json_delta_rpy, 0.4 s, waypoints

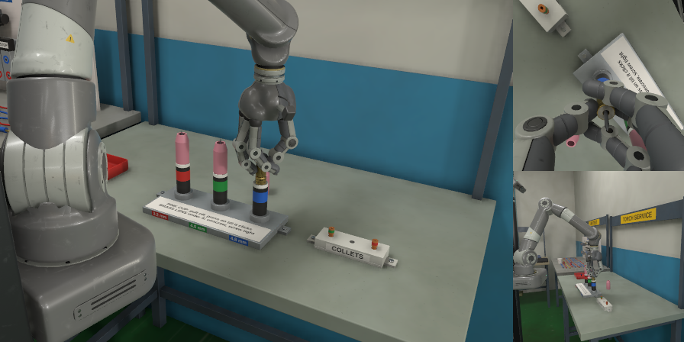R 520 12 146, 0 1 -100, -88 48 0, 15, tips 0 -11 173, 30 -10 169, 0 27 179, -30 -9 169. Camera -243 -601 570, 70 58 -41, 65 -76 3

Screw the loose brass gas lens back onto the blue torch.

{"arm": {"position": {"x": -4.4, "y": -0.9, "z": -0.1}, "rotation": {"roll": -0.2, "pitch": 0.0, "yaw": -15.5}, "grip": 0.00, "thumb": {"thumb_x": 0.0, "thumb_y": 24.8, "thumb_z": -14.0}, "index": {"index_x": 0.0, "index_y": -0.1, "index_z": 0.0}, "middle": {"middle_x": 0.0, "middle_y": -30.9, "middle_z": -12.0}, "ring": {"ring_x": 0.0, "ring_y": -0.1, "ring_z": 0.0}}}
